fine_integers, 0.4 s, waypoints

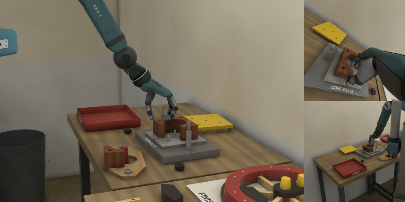R 466 507 959, -4 4 -100, 70 71 0, 38, tips 15 20 124, 24 74 126, 6 74 126. Base. Camera 1360 -546 1361, -64 73 -24, 75 66 0
46561,50698,95930,-11740,-28569,-371,3836,1507,2026,12431,2371,7352,12573,640,7372,12553,0,0,0

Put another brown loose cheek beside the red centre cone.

46562,50729,93299,-11736,-28626,-324,3832,1535,2067,12426,2367,7356,12571,640,7377,12549,3,0,3
